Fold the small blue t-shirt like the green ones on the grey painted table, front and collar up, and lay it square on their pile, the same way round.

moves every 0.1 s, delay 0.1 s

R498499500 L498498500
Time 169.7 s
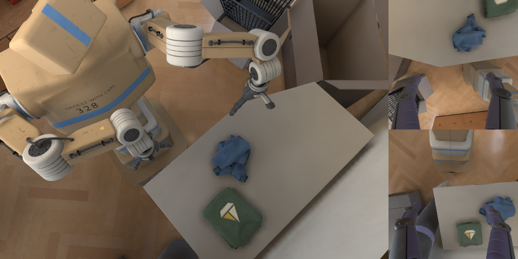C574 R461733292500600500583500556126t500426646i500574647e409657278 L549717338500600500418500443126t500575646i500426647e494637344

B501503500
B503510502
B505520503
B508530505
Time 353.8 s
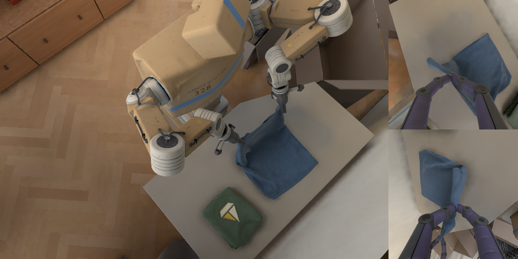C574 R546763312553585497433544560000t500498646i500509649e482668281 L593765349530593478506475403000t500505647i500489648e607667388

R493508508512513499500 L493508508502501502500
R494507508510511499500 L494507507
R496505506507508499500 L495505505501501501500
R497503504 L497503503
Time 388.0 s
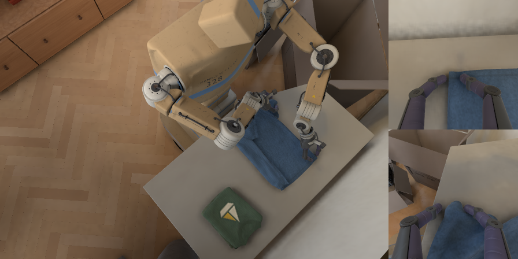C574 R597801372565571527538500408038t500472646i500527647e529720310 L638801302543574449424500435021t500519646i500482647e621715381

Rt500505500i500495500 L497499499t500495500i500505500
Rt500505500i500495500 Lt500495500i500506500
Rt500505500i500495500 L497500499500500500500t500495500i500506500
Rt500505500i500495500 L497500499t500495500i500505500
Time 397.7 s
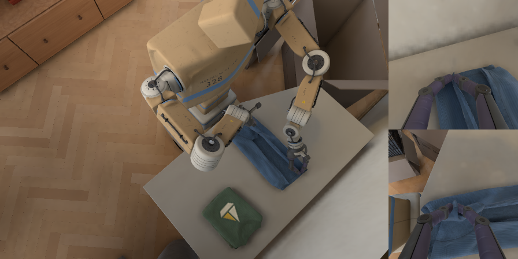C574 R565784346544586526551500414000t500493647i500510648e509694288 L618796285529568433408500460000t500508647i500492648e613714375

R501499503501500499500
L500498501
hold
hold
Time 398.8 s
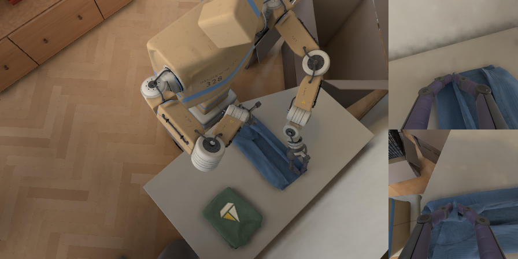C574 R565785346543586526552500415000t500493647i500510648e510696288 L618796285529568433408500460000t500508647i500492648e613715375

R492516496496497505500 L498501500
R493516497496496505500 L498501501
R495513498497497504500e507504505 L498501501
R497509499498498503500e506502505 L498500501
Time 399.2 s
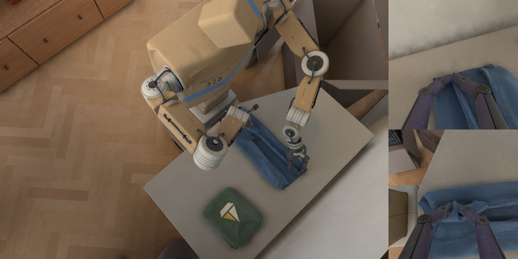C574 R562792345536590524555499417000t500493647i500510648e512697290 L617797285529568433408500461000t500508647i500492648e612715375

R498505500
hold
hold
L499499501
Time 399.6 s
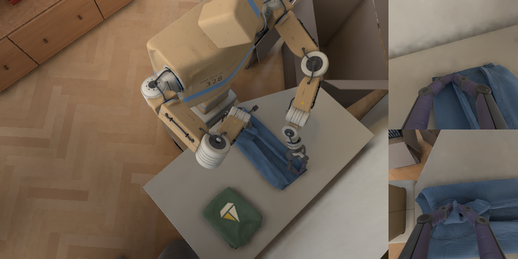C574 R561795344534591523557500418000t500493647i500510648e513698291 L617797285529568433408500461000t500508647i500492648e612715375

Rt500525485 Li500521490
Rt500514491i500475486 L499498501t500493496i500513493
R500497501t500493497i500500495 L499497500t500505498i500498497
Rt500479499i500518499 L499497500t500513499i500487498
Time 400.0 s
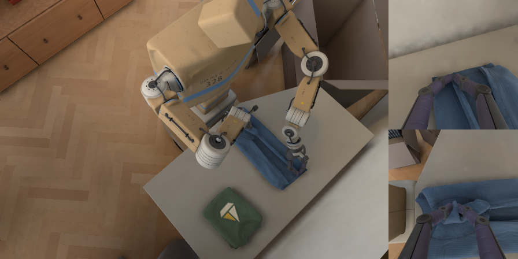C574 R561794344534591523557500418001t500491646i500509647e513698291 L617797284529568433408500461000t500509646i500492647e612715375

R499497501t500478500i500523500 L498497500t500515500i500485499
R499497501t500482500i500521501 Lt500510500
R500497501t500493500i500509500 L498497501i500494500
Ri500502500 L499497501
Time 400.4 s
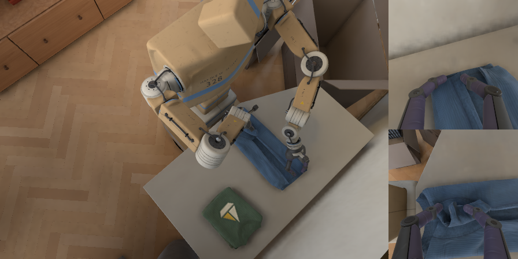C574 R561794344534591523557500418045t500469646i500530646e513697291 L617797284529568433408500461028t500523646i500478646e612715375

R500497501t500501500 L499497500
R500497501t500501500
R500497501 L498497500
hold
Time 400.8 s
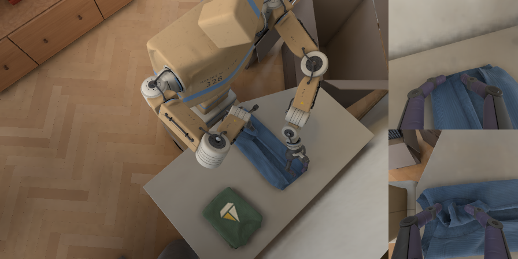C574 R561793344534591523557500418044t500469646i500530647e513697291 L616796284529568433408500461029t500523645i500478646e611715375

R500497501 L499497501
L499497501
R499497501
R499498501
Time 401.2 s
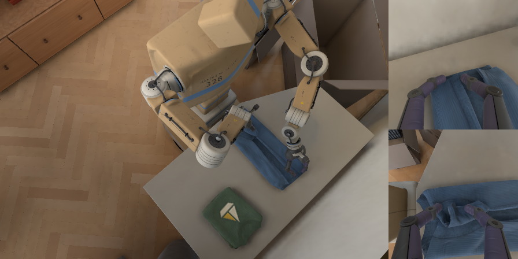C574 R561792344534591523557500418044t500470646i500530647e513696291 L616796284529568433408500461029t500523645i500478646e611715374

L499498501
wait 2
R502499501499500501500t500502500i500496500
R505499501498500503500t500506499i500490498
R509499501496499505500t500502500i500497500
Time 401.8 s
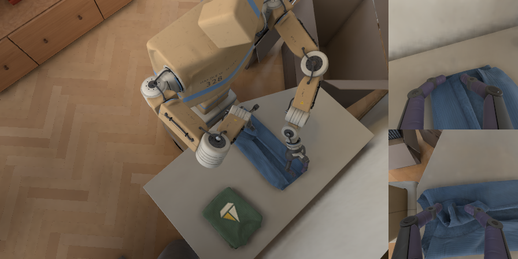C574 R562792344533592522557500418041t500471646i500528647e515695293 L616796284529568433408500461029t500523645i500478646e611714374

R512499501495499506500t500508498i500488497
R513498502495499506500t500503501i500498501
R512498502496499506500t500503501i500497501
R510498501496499505500t500502501
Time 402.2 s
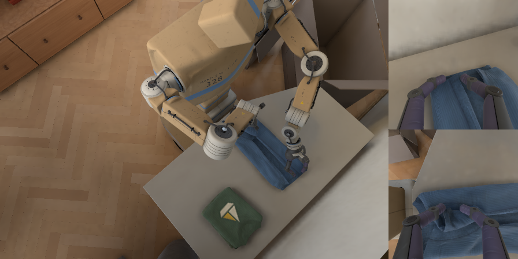C574 R567793344524595517558500419027t500477645i500520646e521693300 L616796284529568433408500461029t500523645i500478646e611714374

R507498501497499504500t500503499i500495499
Rt500501500i500499500
Rt500501500
hold
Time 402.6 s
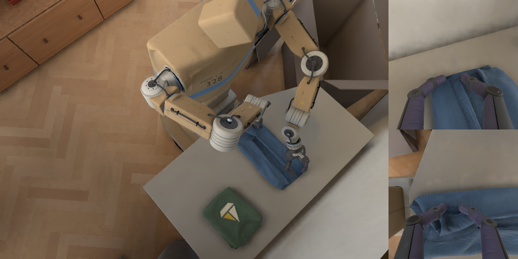C574 R569792344519597514559500419023t500479646i500519646e523693303 L616796284529568433408500461029t500523645i500478646e611715374

hold
R500501502
R500503503t500503499i500494498
R499506503t500504500i500496500
R497507502i500496501
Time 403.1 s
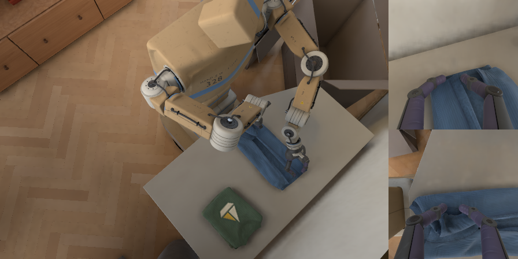C574 R569794345519597514559500419019t500481645i500517646e524694304 L616796284529568433408500461029t500523645i500478646e611714374

R495506499t500503501i500498501
R493503496t500504499i500493498
R492500494t500512495i500482492
R492497494t500501500i500501500
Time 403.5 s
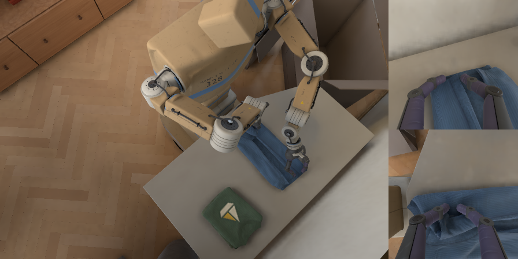C574 R568796344519597514559500419012t500485646i500513646e524695303 L616796284529568433408500461029t500523645i500478646e611714374

R492496494t500497502
R492495494
R492495494
R492495494
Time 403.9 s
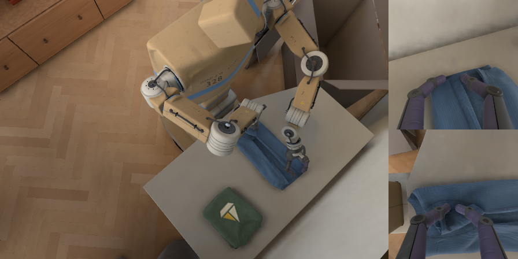C574 R564795341520597514559500419011t500486646i500513646e520694299 L616796284529568433408500461029t500523645i500478646e611714374

R492495494
R492495495
R494495496
R495496497
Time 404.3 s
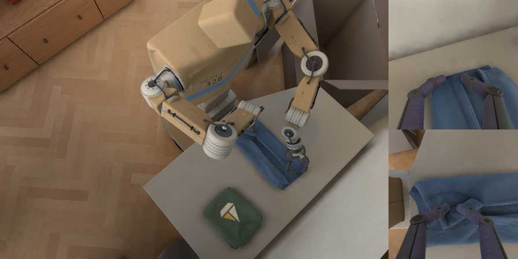C574 R561793339520597514559500419012t500486646i500514646e518692297 L616796284529568433408500461029t500523645i500478646e611715374

hold
hold
R500499500
hold
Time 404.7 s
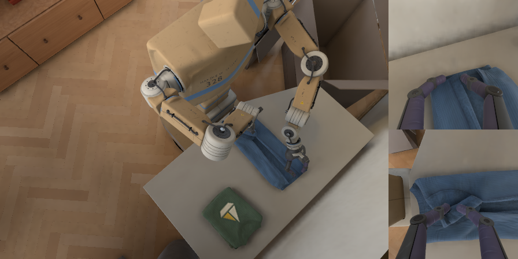C574 R561793338519597514559500419012t500486646i500514646e517692296 L616796284529568433408500461029t500523645i500478646e611715374

hold
R498498499
R496497498
R494497496
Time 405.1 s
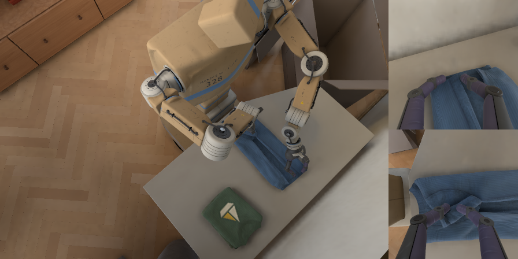C574 R560793338519597514559500419012t500486646i500514646e517692296 L616796284529568433408500461029t500523645i500478646e611715374

R493498494
R493498493499499500500
R493498493
R493499493
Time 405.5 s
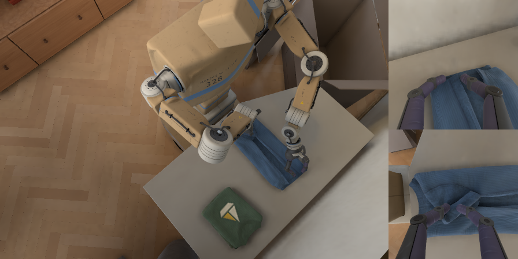C574 R558792335519597514560500420012t500486646i500514646e514691293 L616796284529568433408500461029t500523645i500478646e611714374

R493499493
R493500493
R493500492
R493501493
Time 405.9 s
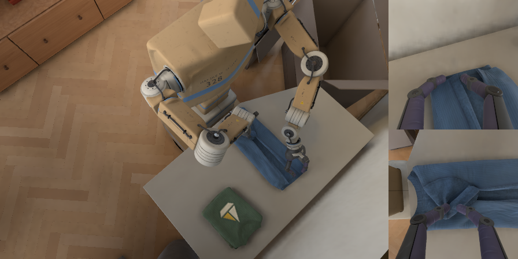C574 R555792332519597514560500420012t500486646i500514646e512691291 L616796284529568433408500461029t500523645i500478646e611714374

R493501494
R495501495
R496500496
hold
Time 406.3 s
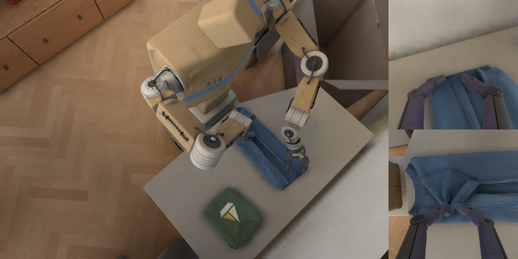C574 R553793329519597514560500420012t500486646i500514646e508691289 L616796284529568433408500461029t500523645i500478646e611714374

hold
hold
hold
R499496500
R498493500
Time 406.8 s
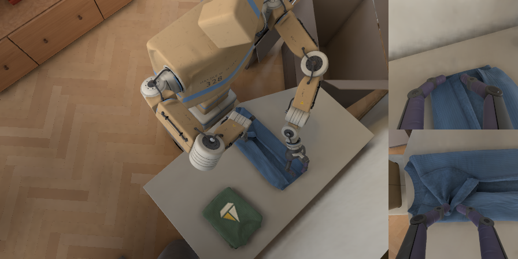C574 R552793328519597514560500420012t500486646i500514646e508691289 L616796284529568433408500461029t500523645i500478646e611715374

R498489500501501500500
R498486500t500499500
R498485500
R499486500
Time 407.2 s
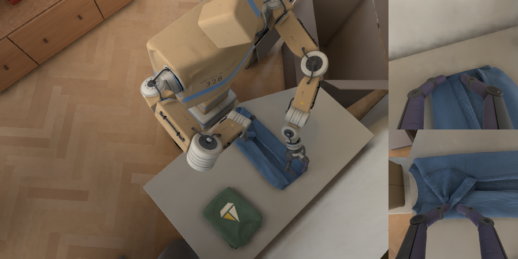C574 R551788328520597515559500419012t500485646i500514646e506687288 L616796284529568433408500461029t500523645i500478646e611714374

R500488501e497490502
R500491501
R500494501
hold
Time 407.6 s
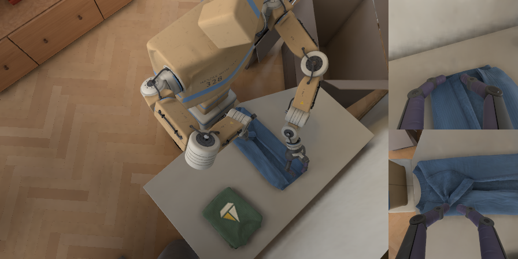C574 R552785328519597515559500419013t500485646i500514646e505684289 L616796284529568433408500461029t500523645i500478646e611715374

hold
R499499501
Rt500499500i500502500 L499498501500500501500i500501500
R500498499501504499500 L499496501499498503500t500497499i500506498
R502496497502509499500t500498500i500503500 L499493502498496505500t500501500i500501500
R503495495503514500500 L499490504497493507500i500499501
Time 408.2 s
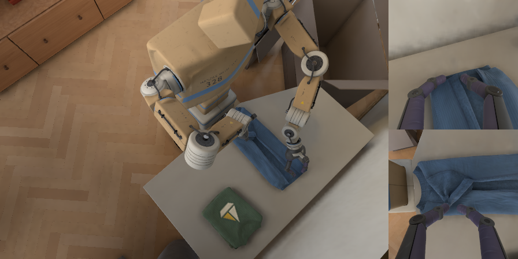C574 R552784328520597515558500418014t500484646i500515646e504684288 L616795284528569433408499460027t500522645i500479646e612714375

R505494492504517500500t500498500i500502500 L500488505496491509500i500496501
R506494490504519500500 L500487505495491510500
R507494489504519500500t500498500i500502500 L500487504495491511500t500502501i500497500
R507494488504520499500 L500488505496490511500
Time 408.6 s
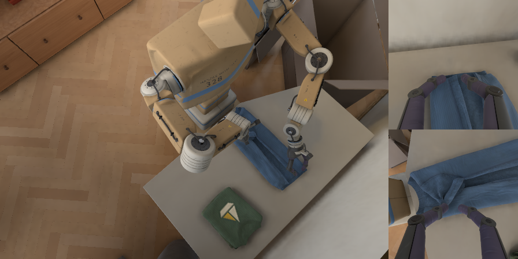C574 R554782324524596515534506406019t500482646i500518646e500685286 L616791285527569432416483449030t500524645i500477646e616713378

R508494488504520499500t500498500i500503500 L500489505496490511500i500498500
R508495487505520499500 L499490505496491511500
R508496488505519500500t500498500 L500492505496491510500
R507496489506519500500 L500493504496491511500
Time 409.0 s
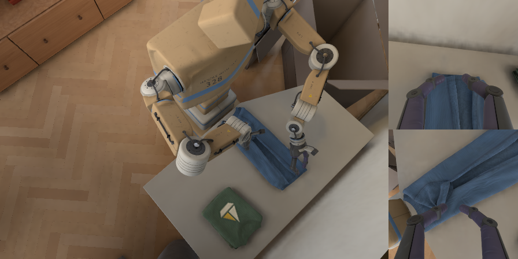C574 R557781318529595514506512401024t500480646i500520646e497686283 L616787287525569432427467439034t500525646i500475647e620712380

R507496490506519499500t500498500i500501500 L500494505496490511500t500501500i500499500
R507496489506518499500e494503496 L500495505496490510500
R507496488506519499500i500502500 L500495504496490511500
R508496487506519499500t500499500 L500495504496491511500
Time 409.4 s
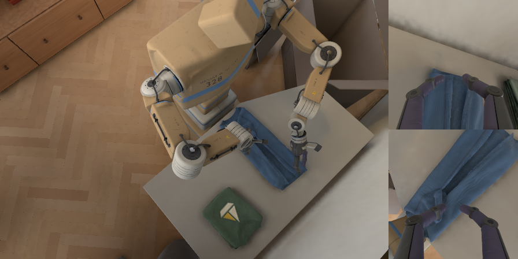C574 R561779313534593514480521404027t500478646i500521646e494688281 L616785288524569432443454432035t500526646i500474647e622714383

R508497487506519499500t500499500i500502500 L500494505496491511500t500501500
R508497487506519499500t500499500 L500494505496491511500
R509497487506519499500t500498500 L500495504496491511500
R509497486506519499500i500501500 L501496504497490511500
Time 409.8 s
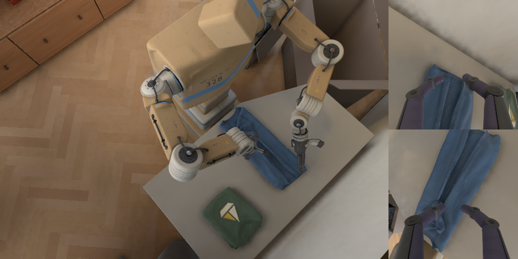C574 R564779307538592512455530416030t500477646i500523646e491690280 L616783290522570432461442428036t500527646i500474647e625715385

R509497487506518500500i500502500 L500496504497490510500i500499500
R509497487507519499500 L500496504496490511500
R509498487507519499500t500499500 L501498504496491511500
R509498488507519499500 L502498503496491511500
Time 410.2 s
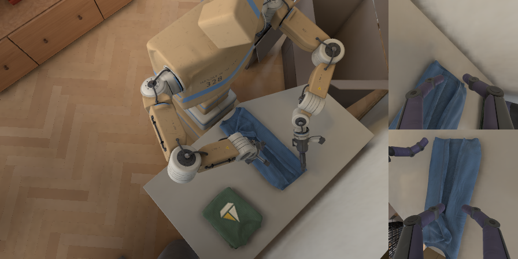C574 R568778301542590510435538435033t500475646i500525646e490693278 L617782291520570432481434427037t500527646i500474647e627717388

R508499489507518499500t500499500 L501498502497490511500
R508499490508517498500 L501499502497490510500
R507499490508518498500t500499500i500501500 L501499502497491510500t500501500i500499500
R508499489509518498500 L502498502497491511500
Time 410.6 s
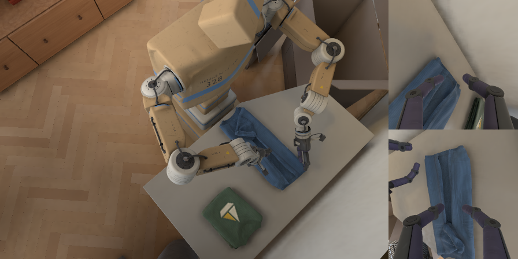C574 R572778295546588509421545458034t500474646i500525646e489696277 L617783291519570431502430429037t500527646i500473647e628720389

R508500489509518498500 L502499502497490511500
R508501490509518498500 L501499502497490511500
R508501490508517499500t500499500i500501500e503506500 L501499502497490511500
R508500490508517499500 L502499502497491511500
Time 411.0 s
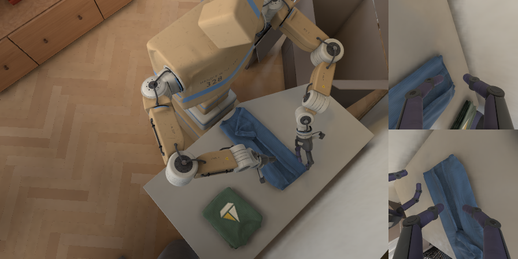C574 R575779290551586507415551487036t500473646i500526646e489700277 L618782292517571431523429433039t500528646i500473647e628722391

R508500490508518498500 L502498501497491511500
R508502490509518498500 L502499501498491511500
R508501489509518498500i500501500 L501499501498490511500
R507501490508517498500 L501499501497490511500
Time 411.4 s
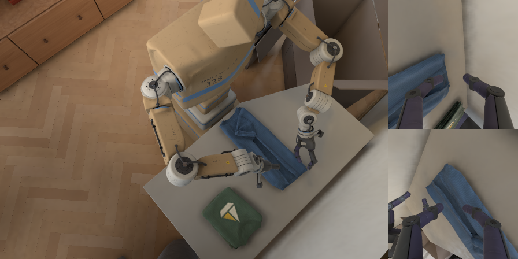C574 R579780285554584505416553515037t500473646i500527646e489703276 L619783292515571431543433440039t500528646i500473647e628725392

R507501491508518498500t500499500 L502499501497490511500
R507502491509518498500 L502499502497491510500
R508501491509518498500 L502499502497491510500
R507501492509517498500 L501500501497490511500
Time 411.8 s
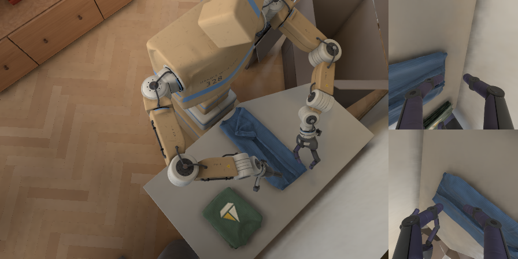C574 R582781281557582501425551543039t500472646i500527646e490707276 L620783292514571431561439450039t500528646i500473647e629727393

R507501492509517497500 L502500501498490511500
R506503492510516497500 L502500501498491511500
R506503492511517497500 L502501501498490511500
R506504493511516497500 L502501500498490511500
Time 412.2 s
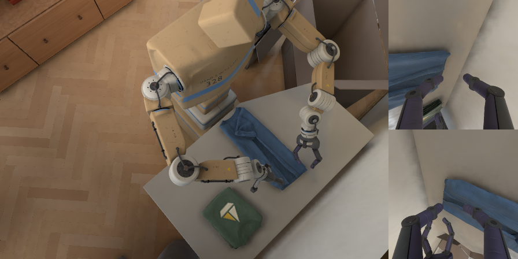C574 R585782277560580498441546566039t500472646i500527646e490711276 L621784292512571431577449461039t500528646i500473647e628730394

R506504493511516496500 L502502500498490511500
R505504492510516496500 L502503500498490511500
R505504493510516496500 L502503499498490511500
R506505493511517497500 L502505500499490511500
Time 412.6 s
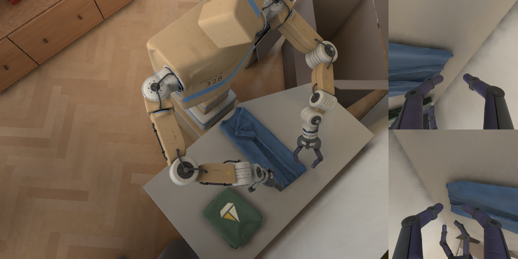C574 R588784273564577496461537584039t500472646i500527646e490716277 L622785291511572431589462474039t500528646i500473647e627733394

R506506494511516497500 L503505500499490511500
R506507494511516496500 L502505499498490511500
R506506494511517496500 L502506499498490511500
R505506494511517496500 L502506499498490511500
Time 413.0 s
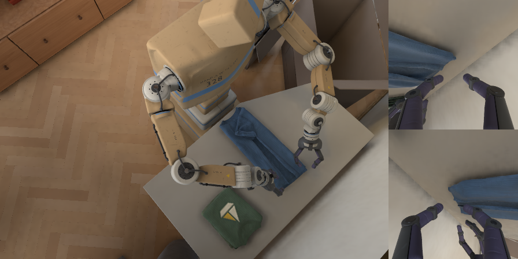C574 R591788270566575493484523596039t500472646i500527646e490722278 L623788290509572431597477488039t500528646i500473647e626736394

R505507494510516497500e506510504 L503506499498490511500
R505507495510516497500e506509504 L503507499498491510500
R506507495510516496500 L503506499498491510500
R504505496509513497500 L502504500498492509500
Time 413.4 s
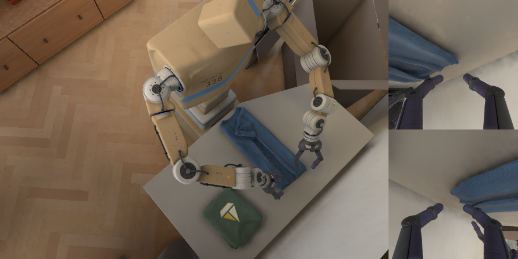C574 R593791267568573488508508599039t500472646i500527646e492726279 L625792289507572431600492502039t500528646i500473647e624739394

R502504498506510498500 L501503500499494507500
R501501500503505499500
hold
hold
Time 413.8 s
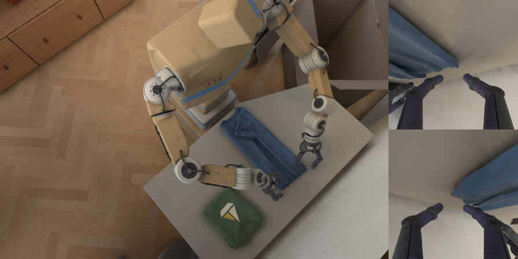C574 R595793266568572486520500598039t500472646i500527646e493728280 L625793289506572431600501509039t500528646i500473647e623740394

hold
R499501502 L499501502
R498504503 L498504503
R498508504 L496507505
R498510504 L496510505500499499500
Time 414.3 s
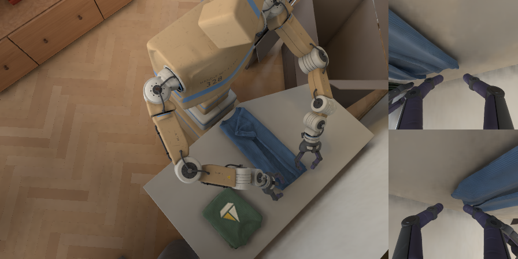C574 R594794266568572486520500598039t500472646i500527646e492729280 L625794289506572431600500509039t500528646i500473647e623741394

R499511504 L497511504
R499511502 L498511502
R499509501 L499509501
R499506501 L499506501
